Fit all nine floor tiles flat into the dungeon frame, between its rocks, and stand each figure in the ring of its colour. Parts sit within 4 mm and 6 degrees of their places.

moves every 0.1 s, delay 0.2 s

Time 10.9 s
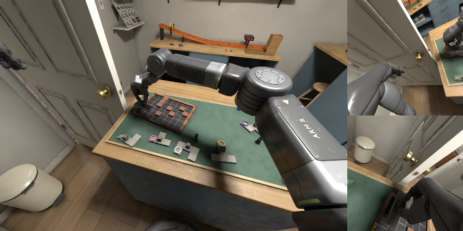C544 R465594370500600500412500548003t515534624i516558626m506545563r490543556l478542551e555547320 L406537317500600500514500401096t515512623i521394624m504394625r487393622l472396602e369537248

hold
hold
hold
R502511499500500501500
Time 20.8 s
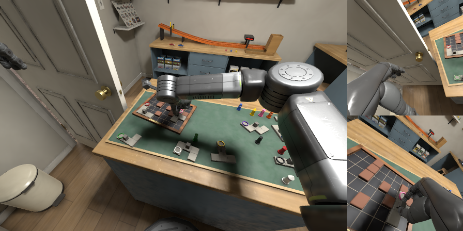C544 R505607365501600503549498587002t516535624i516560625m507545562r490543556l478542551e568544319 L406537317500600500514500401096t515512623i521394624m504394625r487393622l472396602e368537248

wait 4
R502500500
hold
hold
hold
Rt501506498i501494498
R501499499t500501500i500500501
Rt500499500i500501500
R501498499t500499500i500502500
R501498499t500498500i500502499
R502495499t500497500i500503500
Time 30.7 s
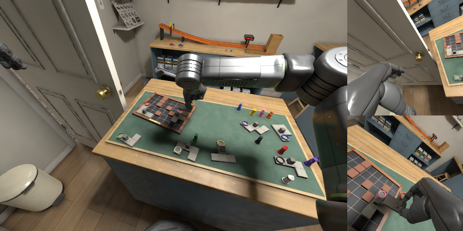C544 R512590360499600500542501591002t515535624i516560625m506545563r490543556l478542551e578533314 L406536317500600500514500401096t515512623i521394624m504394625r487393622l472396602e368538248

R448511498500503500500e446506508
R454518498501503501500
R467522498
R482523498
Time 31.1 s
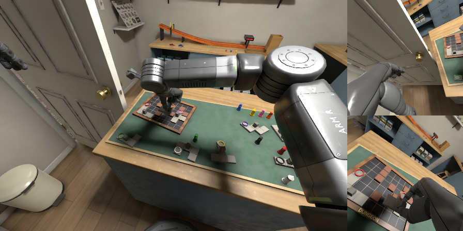C544 R490596359500600500546500589002t515535624i516560625m506545563r490543556l478542551e556537319 L406537317500600500514500401096t515512623i521394624m504394625r487393622l472396602e369538248

R494515500500500500500
hold
R501500499
hold
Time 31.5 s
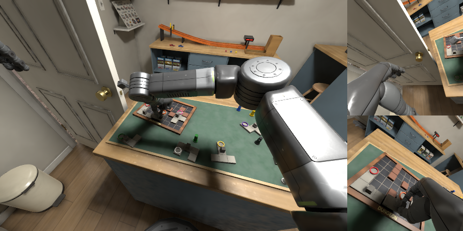C544 R485603359500600500546501589002t515535624i516560625m506545563r490543556l478542551e550541319 L407537317500600500514500401096t515512623i521394624m504394625r487393622l472396602e369538248

hold
hold
hold
R503499499
hold
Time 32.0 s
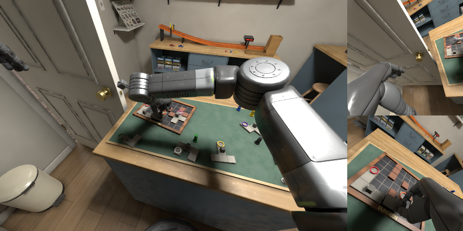C544 R485603359500600500546500589002t515535624i516560625m506545563r490543556l478542551e550541319 L406537317500600500514500401096t515512623i521394624m504394625r487393622l472396602e368538248

R503499499
hold
hold
hold
R500501499501502501500
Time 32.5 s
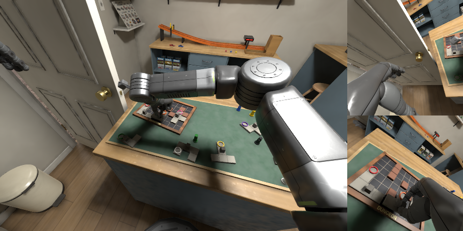C544 R485603359500600500546500589002t515535624i516560625m506545563r490543556l478542551e551541319 L406537317500600500514500401096t515512623i521394624m504394625r487393622l472396602e368538248

R500502499502502502500
R500503499502502502500
R501503499
R501505499
R501507499
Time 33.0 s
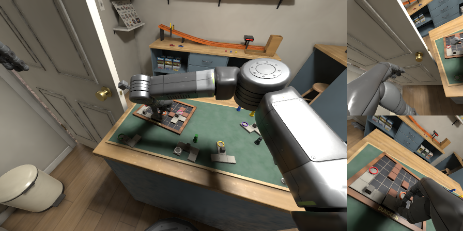C544 R485604359498600502548500588002t515535624i516560625m506545563r490543556l478542551e551542320 L406537317500600500514500401096t515512623i521394624m504394625r487393622l472396602e368538248

R501508499
R501507499
R501504499
Rt502512496
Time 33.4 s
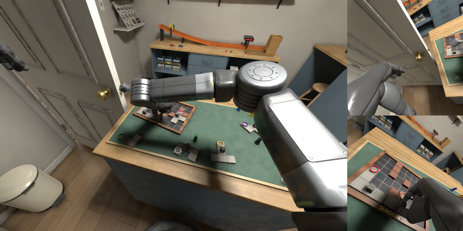C544 R485607359498600502548500587002t515535624i516560625m506545563r490543556l478542551e550544320 L406537317500600500514500401096t515512623i521394624m504394625r487393622l472396602e368538248

hold
hold
R501498499t501506498i501494498
Rt499500500i500499500
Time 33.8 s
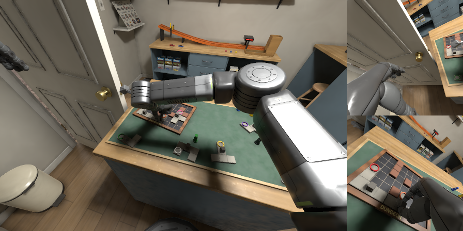C544 R485608359498600502548500588002t516535624i516560625m506545563r490543556l478542551e550544320 L406537317500600500514500401096t515512623i521394624m504394625r487393622l472396602e368538248

R501497500t500499500i500501500
Rt500499500i500502500
R501497499t500498500i500502500
R502495498t500497500i500503500
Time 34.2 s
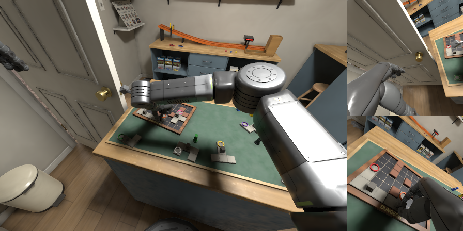C544 R485608359498600502548500588004t515533624i515562626m506545563r490543556l478542551e550544320 L406537317500600500514500401096t515512623i521394624m504394625r487393622l472396602e368538248

R505487495t500497500i500503500
R510480489500499500500t500496500i500502500m500498503r500499504l500499501e511484498
R519478478m500499507l501498505
R527482467499499499500m500500506r500497504l500499504
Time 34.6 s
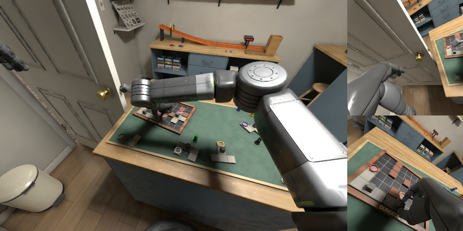C544 R486605358497600502548500588009t515531624i516565625m506545563r490543556l478542551e553541319 L406537317500600500514500401096t515512623i521394624m504394625r487393622l472396602e369538248

R532487461499499499500m500500504r500499505l500499503
R534494459499498499500m500500502r500499505l500500502
R534498459m500500502e531495495
R534500459499498499500m500500502l501500502e528492493 Le500499499
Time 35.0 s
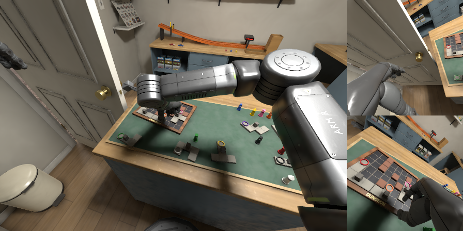C544 R496598345498600501547499588011t515528624i516565626m507543569r490540562l478540555e565536318 L407536317500600500514500401096t515512623i521394624m504394625r487393622l472396602e369537248

R533502460m500500502r500500502e525483490
R531502462499499499500m500500502r500500501l500500502e521483490
R525507468499499499500m500500502
R517507479499499499500m500500502l500500502
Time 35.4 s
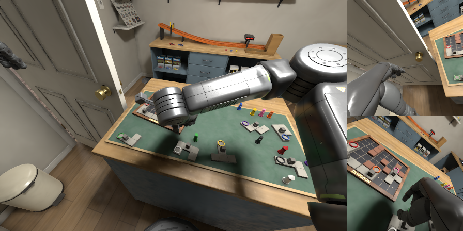C544 R509598329499600501545499590011t515528624i516565626m507543572r490540566l479540557e576531314 L406536317500600500514500401096t515512623i521394624m504394625r487393622l472396602e368537248

R509506490
R504502496
hold
hold
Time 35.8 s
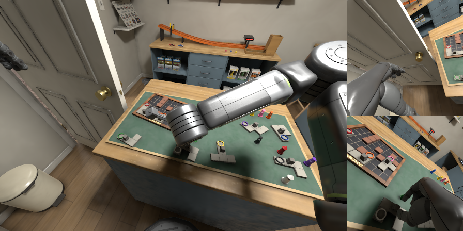C544 R515601322500600500544500590011t515528624i516565626m507543574r490540566l478540559e578532314 L406537317500600500514500401096t515512623i521394624m504394625r487393622l472396602e368537248

hold
R501505500
R501511500
R501516500
R501516500t500503500i500497500
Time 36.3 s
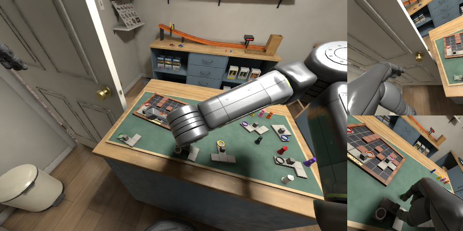C544 R515602322500600500544500590011t515528624i516565626m507543574r490540566l478540559e578533314 L406537317500600500514500401096t515512623i521394624m504394625r487393622l472396602e368537248

R501512499t500505500i500495500
R501508499t500505500i500495500
Rt500505500i500494500
Rt500504500i501494500
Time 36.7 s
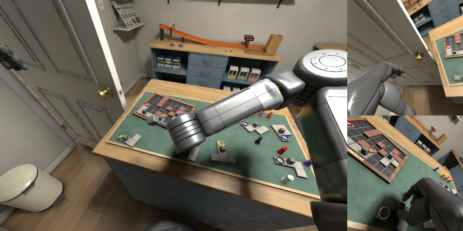C544 R515608322500600500544500590006t515531624i516562626m507543574r490540566l478540559e577536316 L406537317500600500514500401096t515512623i521394624m504394625r487393622l472396602e368537248

Rt500502499i500497499
Rt500507497i501493497m500500499r500500498l501500499
Rt501513495i502489495m500500497r500500497l501500497
Ri502488496
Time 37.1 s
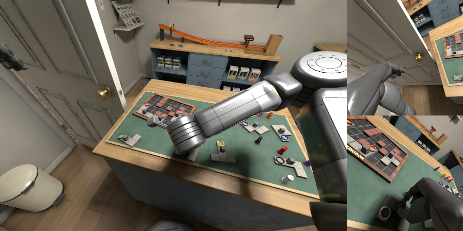C544 R515609322500600500544500590004t515533625i516560626m507543574r490540566l478540559e577537316 L406537317500600500514500401096t515512623i521394624m504394625r487393622l472396602e368537248

Rm500500497r500500497
R501492500500499500500m500500497r500500497l500500498
R501479500500497500500i502488496m500500497l500500498e506485494
R500470502500493500500m500500497r500500497l500500498
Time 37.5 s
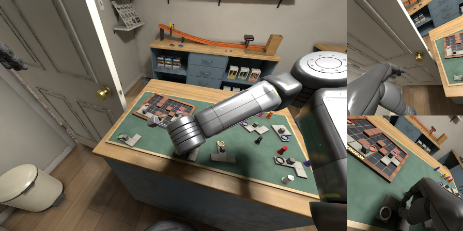C544 R515609322500600500544500590002t515534624i516559625m507543571r490540562l479540557e577536315 L406537317500600500514500401096t515512623i521394624m504394625r487393622l472396602e368537248

R498469504500488500500m500500497l500501498
R497475507500484500500m500500497r500501497l500501498
R496482509500481500500
R496490509500480500500m500500497r500501498l500501498
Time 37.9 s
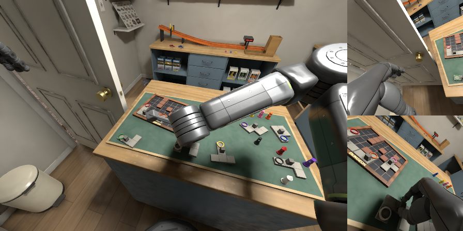C544 R514599324500600500533500595002t515534624i516559625m507544567r490540559l479540554e582530313 L406538318500600500514500401096t515512623i521394624m504394625r487393622l472396602e368538248

R496495508500480501500
R496497508500480501500
R496498509500480501500t502512497m500501499r499501499l500501499
R497499509501480500500e515504493
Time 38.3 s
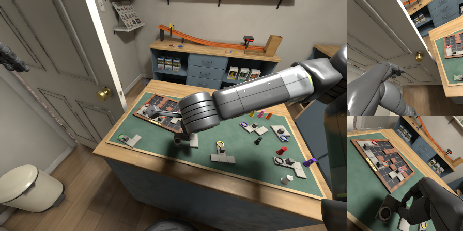C544 R512595328500600500506500600002t515534624i516559625m507544564r490541557l478541552e589531310 L406538318500600500514500401096t515512623i521394624m504394625r487393622l472396602e368538248

R497499509501480500500e515504493
R497499508500480500500r500502499e515504493
R497498508500480501500
R497500508500480501500
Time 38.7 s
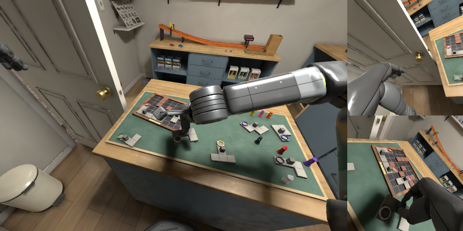C544 R510594331501600500478500597002t515534624i516559625m507544563r490542556l478542551e595532307 L406537317500600500514500401096t515512623i521394624m504394625r487393622l472396602e368537248

R497499508500480501500
R497499508500480500500
R498499507500480500500
R498499507500480500500
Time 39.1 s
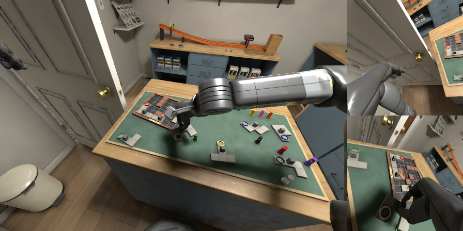C544 R508594335500600500451500587002t515534624i516559625m507545563r490543556l478542551e600535305 L406537317500600500514500401096t515512623i521394624m504394625r487393622l472396602e368537248

R498499508501480501500
R497499507501480501500e503503498
R497499507500480500500
R498498507500480500500
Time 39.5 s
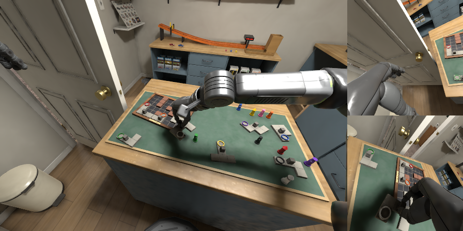C544 R507594338500600500429500571002t515534624i516559625m507545563r490543556l478542551e602537304 L406537317500600500514500401096t515512623i521394624m504394625r487393622l472396602e368537248

R498499506500480500500
R498499506501480500500
R497499505500479500500
R497499505500479500500
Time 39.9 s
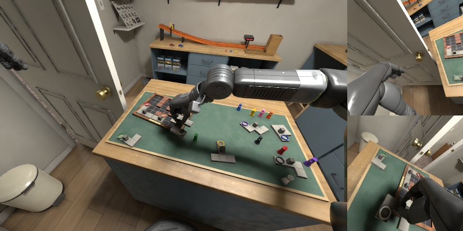C544 R506594341500600500413500549002t515534624i516559625m507545563r490543556l478542551e601540305 L406537317500600500514500401096t515512623i521394624m504394625r487393622l472396602e368537248

R497499505500479500500
R498499505501480500500
R498499505501480501500
R498499505500480500500
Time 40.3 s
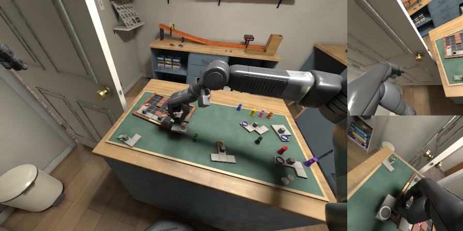C544 R504594344500600500402500522002t515534624i516559625m507545563r490543556l478542551e598544308 L406537317500600500514500401096t515512623i521394624m504394625r487393622l472396602e368537248

R497499505500480500500e484506510
R497499504500480500500
R497499504500479500500
R498499504501480500500
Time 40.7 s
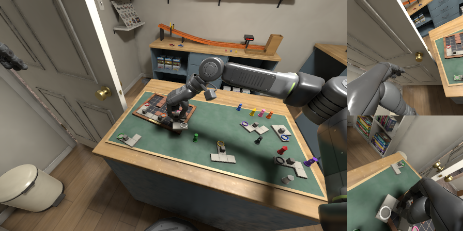C544 R503594346500600500400500494002t515534624i516559625m507545563r490543556l478542551e593548311 L406537317500600500514500401096t515512623i521394624m504394625r487393622l472396602e368537248

R498499504501480500500
R498499504500480500500
R497499503500480500500
R497499503500480500500e477500508
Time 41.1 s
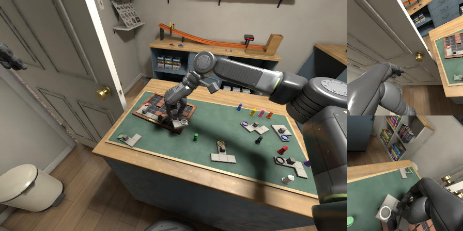C544 R502594348500600500406500467002t515534624i516559625m507545563r490543556l478542551e585551315 L406537317500600500514500401096t515512623i521394624m504394625r487393622l472396602e368537248

R498498503500480500500
R498498504500480500500
R498500503501480500500
R498501503501480500500
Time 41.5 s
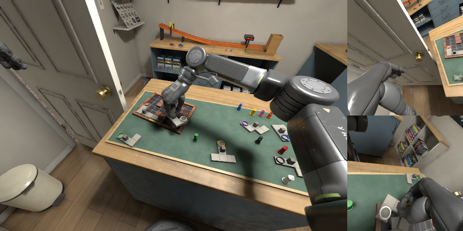C544 R500594349500600500419499442002t515534624i516559625m507545563r490543556l478542551e576551318 L406536317500600500514500401096t515512623i521394624m504394625r487393622l472396602e368537248

R498503503500480499500
R498506502500481499500
R499511502500482500500
R500514502500486500500
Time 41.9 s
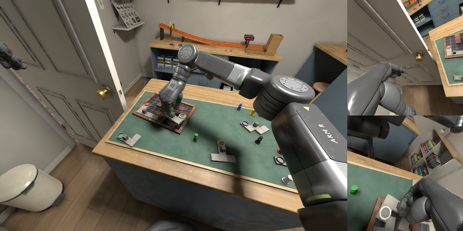C544 R499595351500600500438500421002t515534624i516559625m507545563r490543556l478542551e565552320 L406536317500600500514500401096t515512623i521394624m504394625r487393622l472396602e368537248

R500517501500491500500e486505501
R501513500
R501507499501499500500
hold
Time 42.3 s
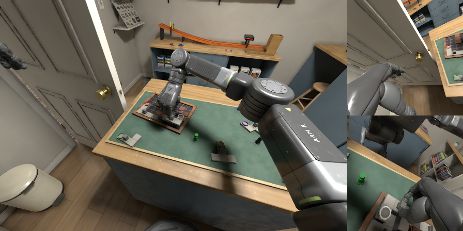C544 R499601352500600500453500412002t515534624i516559625m507545563r490543556l478542551e560554320 L406536317500600500514500401096t515512623i521394624m504394625r487393622l472396602e369537248

R501499499
hold
hold
R500500499500501500500
R500501499499502500500
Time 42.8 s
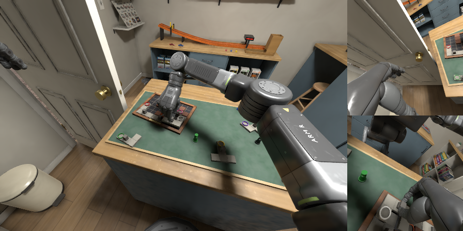C544 R499602352500600500453500412002t515534624i516559625m507545563r490543556l478542551e560555320 L406537317500600500514500401096t515512623i521394624m504394625r487393622l472396602e368537248

R500503499
R501503499
R501505499
R501507499
